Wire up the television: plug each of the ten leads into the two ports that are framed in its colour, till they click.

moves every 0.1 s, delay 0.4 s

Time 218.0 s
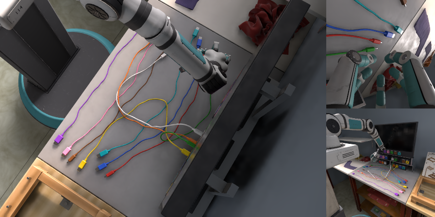C576 R546793372513579560571450550037t500474647i525492647m515522647r485521647l475492647e467675364

R502525508
R501521508
R500516508
R501511508
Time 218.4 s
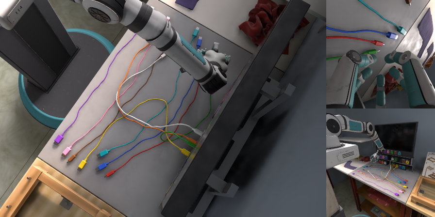C576 R547800375513579560571450550037t500474647i525492647m515522647r485521647l475492647e467684365

R500508508t500502500i499500500m499498500r501498500l502501500
R499505505t500505500i495501500m497495500r503496500l505502500
R499503502t500505500r503496500
R499502500t500505500i495502500m496495500r503496500l505502500
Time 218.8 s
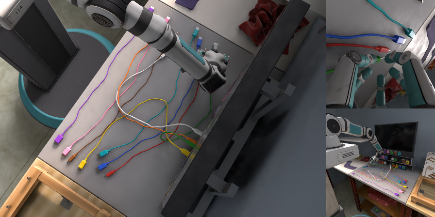C576 R548808378513579560571450550037t500474647i525492647m515522647r485521647l475492647e467693368

Rt500501500i495502500m496495500r503495500l506501500
Rt500499500i495502500m496495500r503495500l506501500
R499500500i495502500m496495499r503495500l507501499
Ri495502500m496495499r504495500l508501499
